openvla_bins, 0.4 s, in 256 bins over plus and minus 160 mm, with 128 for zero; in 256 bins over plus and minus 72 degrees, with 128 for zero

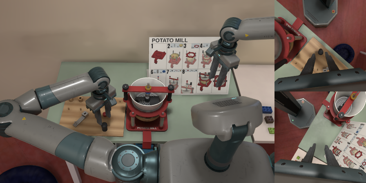R 329 -48 1179, -1 65 76, -40 -70 59, 40. L -149 119 1250, -1 65 76, -66 56 -50, 43. Base. Camera 1131, 1 -65 -76

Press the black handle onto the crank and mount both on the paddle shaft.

128 128 128 128 128 128 79 128 131 131 128 128 128 85 128 128 128
